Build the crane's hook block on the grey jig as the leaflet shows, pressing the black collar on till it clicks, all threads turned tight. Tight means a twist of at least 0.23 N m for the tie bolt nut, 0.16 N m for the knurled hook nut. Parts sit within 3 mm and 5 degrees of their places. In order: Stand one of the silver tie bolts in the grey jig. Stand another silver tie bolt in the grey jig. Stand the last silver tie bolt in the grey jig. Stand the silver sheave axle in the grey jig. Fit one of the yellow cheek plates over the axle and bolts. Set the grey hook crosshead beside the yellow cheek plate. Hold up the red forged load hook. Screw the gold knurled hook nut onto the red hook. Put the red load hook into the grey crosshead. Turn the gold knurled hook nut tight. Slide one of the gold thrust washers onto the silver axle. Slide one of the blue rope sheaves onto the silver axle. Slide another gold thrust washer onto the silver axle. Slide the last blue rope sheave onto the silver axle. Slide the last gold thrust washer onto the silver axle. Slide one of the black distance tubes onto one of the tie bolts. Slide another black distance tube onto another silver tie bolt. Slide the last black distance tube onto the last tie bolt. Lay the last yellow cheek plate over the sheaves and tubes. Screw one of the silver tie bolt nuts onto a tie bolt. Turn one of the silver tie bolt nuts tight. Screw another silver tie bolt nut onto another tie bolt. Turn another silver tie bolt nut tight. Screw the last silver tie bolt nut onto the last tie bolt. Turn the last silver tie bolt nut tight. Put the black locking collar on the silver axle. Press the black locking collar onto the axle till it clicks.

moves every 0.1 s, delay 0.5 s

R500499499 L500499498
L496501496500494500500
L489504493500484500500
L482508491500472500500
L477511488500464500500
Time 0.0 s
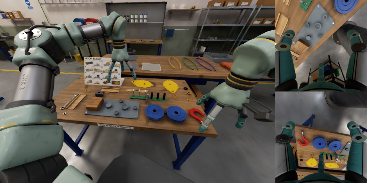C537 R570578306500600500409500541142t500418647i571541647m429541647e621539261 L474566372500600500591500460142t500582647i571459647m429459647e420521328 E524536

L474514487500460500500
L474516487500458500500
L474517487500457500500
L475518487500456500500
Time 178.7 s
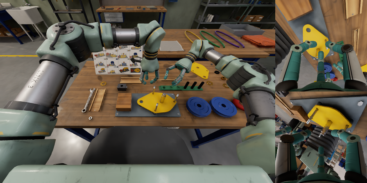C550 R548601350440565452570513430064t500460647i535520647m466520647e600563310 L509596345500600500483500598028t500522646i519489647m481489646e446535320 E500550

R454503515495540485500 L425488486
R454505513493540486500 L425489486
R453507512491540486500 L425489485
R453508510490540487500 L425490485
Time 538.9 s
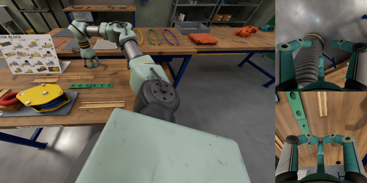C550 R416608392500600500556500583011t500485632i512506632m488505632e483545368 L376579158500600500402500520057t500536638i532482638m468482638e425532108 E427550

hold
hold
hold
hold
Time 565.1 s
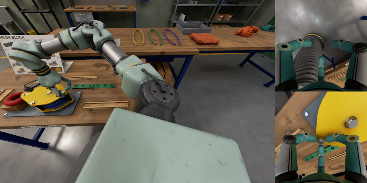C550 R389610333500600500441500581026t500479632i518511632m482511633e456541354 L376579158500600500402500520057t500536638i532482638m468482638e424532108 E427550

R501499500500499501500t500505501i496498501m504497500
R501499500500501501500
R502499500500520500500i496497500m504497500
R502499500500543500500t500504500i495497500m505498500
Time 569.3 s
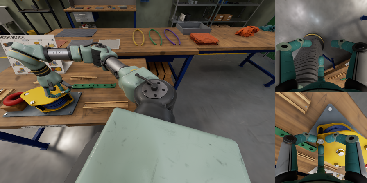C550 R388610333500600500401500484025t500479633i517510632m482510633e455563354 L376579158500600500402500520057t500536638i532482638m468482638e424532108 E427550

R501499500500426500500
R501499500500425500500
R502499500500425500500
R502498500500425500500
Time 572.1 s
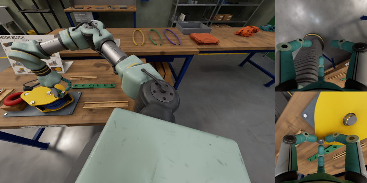C550 R388610333500600500455500589026t500479633i518510632m482510633e455541353 L376579158500600500402500520057t500536638i532482638m468482638e424532108 E427550

R502499500500494500500
R501499500500488500500t500505500i497498500m504498500
R501499500500488500500t500506500i496497500
Rm504498500
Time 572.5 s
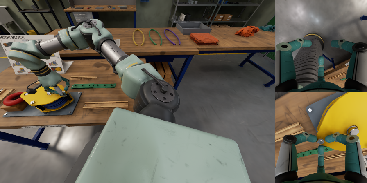C550 R388610333500600500433500574026t500479633i518510632m482510633e455540353 L376579158500600500402500520057t500536638i532482638m468482638e424532108 E427550

Rt500504500i496498500m504498500
Rt500499500i496498500m504498500
Ri496498500m504497500
Rt500504497i495497496m506497496
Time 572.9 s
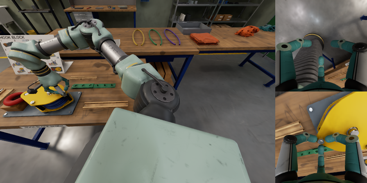C550 R388611333500600500428500569022t500481633i516510632m483509633e455540353 L376579158500600500402500520057t500536638i532482638m468482638e424532108 E427550

Rt500515490i482490484m518490484
R502499500t500523482i474485471m527485470
Rt500524480i471484467m529484466
R502499500500503500500t500523481i472484469m528484468
R502499501500523501500t500519485i475486475m525485474
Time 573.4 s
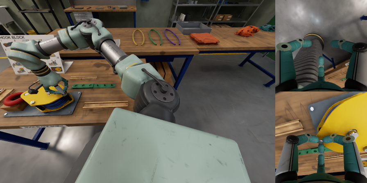C550 R388610333500600500425500566014t500483633i512507633m487507633e455540353 L376579158500600500402500520057t500536638i532482638m468482638e424532108 E427550

R502499501500545501500t500517487i478487479m523486478
R502499501500564500500i478487478e500512502
R502499501500573500500
R502499501500576500500t500519484i475486474m525485473
R502499500500577500500t500521482i473484470m527484469
R502499500500577500500t500523479i471483466m529483465
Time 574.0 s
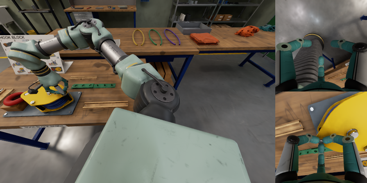C550 R388610333500600500428500569011t500486632i511507632m488507632e455540353 L376579158500600500402500520057t500536638i532482638m468482638e424532108 E427550

R502499500500577500500
R502499500500577500500
R502499500500577500500
R502499500500577500500
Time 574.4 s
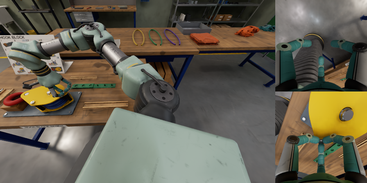C550 R389611333500600500491500600011t500486632i511507632m488507632e456543354 L376579158500600500402500520057t500536638i532482638m468482638e424532108 E427550

R502498499500577500500
R502498499500577500500
R502498499500577500500
R501498499500578500500
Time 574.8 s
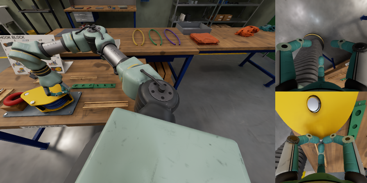C550 R389611333500600500575500566011t500486632i512507632m488507632e456547355 L376579158500600500402500520057t500536638i532482638m468482638e425532108 E427550

R501498499500578500500
R501498499500578500500
R501498500500577500500
R501498500500577500500
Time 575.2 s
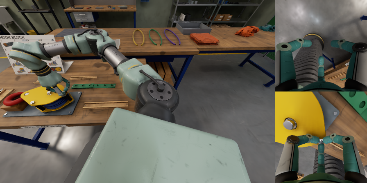C550 R389611333500600500600500500011t500486632i512507632m488507632e456549355 L376579158500600500402500520057t500536638i532482638m468482638e425532108 E427550

R501498500500577500500
R501498500500577500500
R501498500500577500500
R501498500499577500500
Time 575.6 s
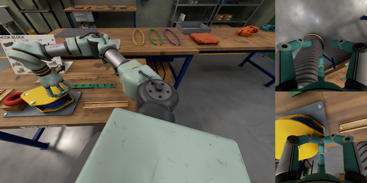C550 R389611333500600500567500426011t500486632i512507632m488507633e456552355 L376579158500600500402500520057t500536638i532482638m468482638e425532108 E427550

R501498500499577500500
R501498500500577500500t500521482i473485471m527485470
R501498500500573500500t500517486i476487477m524487476
R501498500500554500500t500519484i474486474m525485473
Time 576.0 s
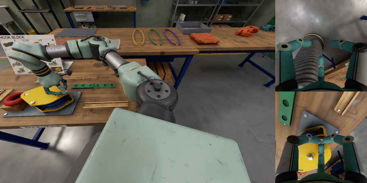C550 R389611333500600500490500400011t500486632i512507632m488507633e456556355 L376579158500600500402500520057t500536638i532482638m468482638e425532108 E427550

R501498500500532500500t500521481i472485469m527484469
Rt500523479i470484465m529483465
hold
hold
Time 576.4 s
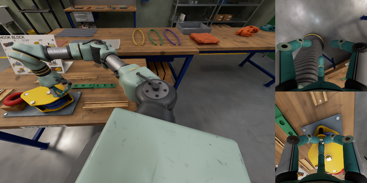C550 R389611333500600500420500440011t500486632i512507632m488507633e455560355 L376579158500600500402500520057t500536638i532482638m468482638e425532108 E427550

hold
Rt500513490i481490485m518490485
Rt500499500i499500500m501500500
Rt500498500i501501500m499501500
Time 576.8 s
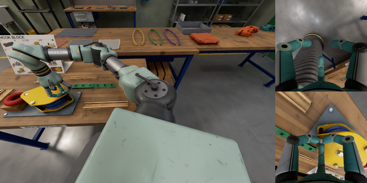C550 R389611333500600500402500482011t500486632i512507632m489508633e455563354 L376579158500600500402500520057t500536638i532482638m468482638e424532108 E427550

Rt500497500i502502500m498501500
Rt500496500i504502500m496502500
Rt500494500i505503500m494503500
Rt500496500
Rm497501500
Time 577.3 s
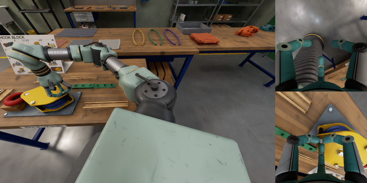C550 R388610333500600500402500483012t500486632i512507633m489508633e455562354 L376579158500600500402500520057t500536638i532482638m468482638e424532108 E427550

hold
Ri501500500
R501493500
R501481500
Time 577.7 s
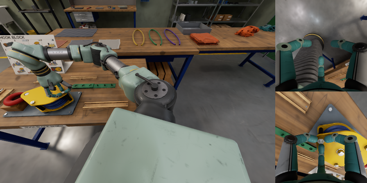C550 R388610333500600500401500483022t500480632i516509633m484510633e455562354 L376579158500600500402500520057t500536638i532482638m468482638e424532108 E427550

R504473503500499500500t500492500i507504500m493504500
R510473507500496500500t500487502i511507502m488506502
R521479515500492500500
R534484525500486500500t500494502
R547490535500481500500
R556494542500478500500
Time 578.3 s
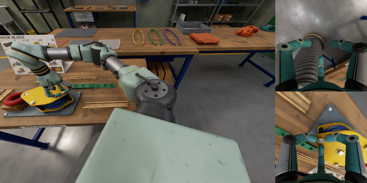C550 R388609333500600500401500483026t500479632i518510633m482511633e455562354 L376579158500600500402500520057t500536638i532482638m468482638e424532108 E427550

R561500546500476500500
R562503547499476500500
R562506547500475500500
R562508547500475500500
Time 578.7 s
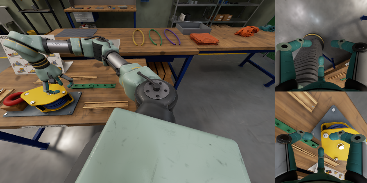C550 R393602336500600500403500477050t500467634i528516634m471516635e459557358 L376579158500600501402500520057t500536638i532482638m468482638e425532108 E427550

R562510546500475500500
R562511546500475500500
R562512546500475500500
R562513546500475499500
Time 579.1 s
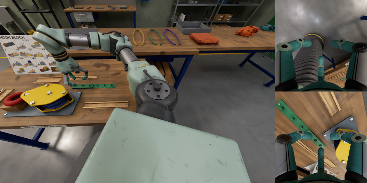C550 R410601350500600500412500453051t500466635i529517634m471517635e478555367 L376579158500600501402500520057t500536638i532482638m468482638e424532108 E427550

R562513546500475499500
R561514546500475500500
R561514546500476500500
R561514546501476500500
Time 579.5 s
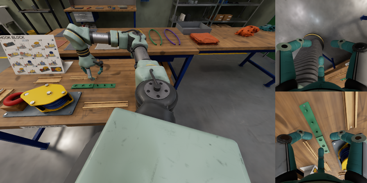C550 R429604365499600500427500431051t500466635i529517634m471517635e499555372 L375579158500600500402500520057t500536638i532482638m468482638e424532108 E427550

R562515546501475500500
R561515546501475500500
R561516545500475500500
R561516545501475500500
